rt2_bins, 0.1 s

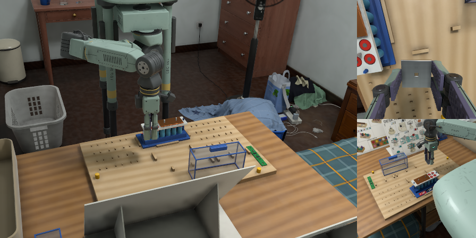R 675 -115 132, 1 -1 -100, 99 -12 1, 43. Base. Camera 1686 -408 833, -79 31 -53, 34 94 4

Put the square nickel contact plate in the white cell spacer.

0 110 135 129 128 128 136 179 128 128 128
